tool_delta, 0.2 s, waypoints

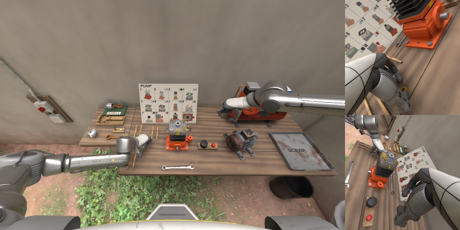R 279 504 414, 0 100 0, -87 0 49, 12, tips 16 31 122, 18 71 123, 7 47 80, -11 43 71. L -171 771 386, 0 100 0, -50 0 -86, 14, tips 16 -30 122, 18 -72 123, 7 -47 80, -11 -44 71. Base. Head 0 49. Camera 781, 0 75 66, 100 0 0

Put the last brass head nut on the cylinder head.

R491486500499499516499t500501500m500500500r500500500 L500500507500500500499t500500501i500500500m500500500r500501499 B500500500
